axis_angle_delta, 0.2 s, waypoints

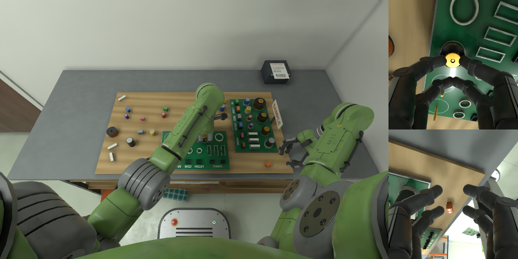R 353 -377 63, -12 32 -94, -93 -36 0, 29, tips 18 -23 147, 18 22 146, -18 22 146, -18 -23 146. L 452 -30 52, -2 7 -100, -97 -25 0, 16, tips 19 15 145, 18 -17 145, -18 -5 145, -18 5 145. Base. Head 0 60. Camera 98 -1 727, 50 0 -87, 0 -100 0

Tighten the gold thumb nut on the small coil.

right position: 0.0 0.0 0.0; gripper: 3.0; thumb: 0.0 0.0 0.0; index: 0.0 0.0 0.0; middle: 0.0 0.0 0.0; ring: 0.0 0.0 0.0
left position: 0.8 -0.1 -0.2; rotation: 0.00 0.00 -1.00 26.2; gripper: 0.2; thumb: 0.0 -2.9 -1.6; index: 0.0 4.2 -2.7; middle: 0.0 3.8 -3.0; ring: 0.0 -3.8 -3.0
base: 0.0 0.0 0.0
